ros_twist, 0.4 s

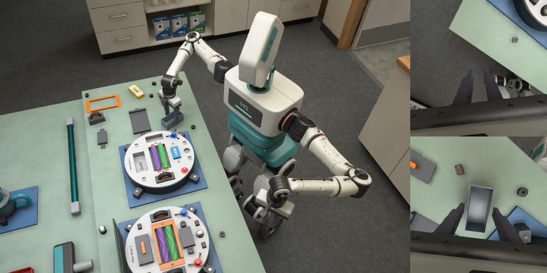R 257 -419 48, 0 0 -100, -6 100 0, 70. L 382 399 208, 0 0 -100, 32 -95 0, 25. Base. Camera 948 705 1440, -41 -50 -77, -77 64 -1

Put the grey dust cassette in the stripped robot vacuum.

right_twist: {linear: {x: 0.000, y: 0.000, z: 0.000}, angular: {x: 0.00, y: 0.00, z: 0.00}}
right_gripper: {position: 0.063}
left_twist: {linear: {x: 0.000, y: 0.000, z: 0.000}, angular: {x: 0.00, y: 0.00, z: 0.00}}
left_gripper: {position: 0.025}
cmd_vel: {linear: {x: 0.000, y: 0.000}, angular: {z: 0.000}}
